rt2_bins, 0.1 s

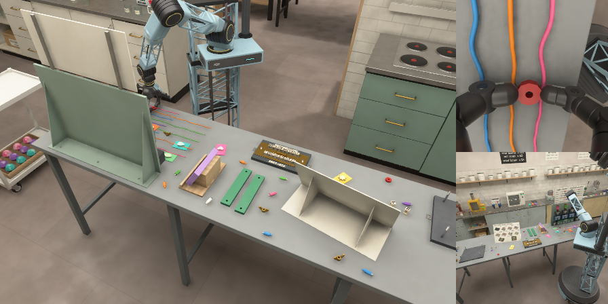R 104 -445 3, -6 1 -100, -71 71 5, 23, tips 0 -27 156, 30 119 161, 0 19 160, -30 121 160. Base. Camera 1905 -542 1192, -71 23 -66, 31 95 -1

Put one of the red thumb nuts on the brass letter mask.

0 129 128 134 128 128 128 241 128 128 128 128 128 128 128 128 128 128 128 128 128 128 128
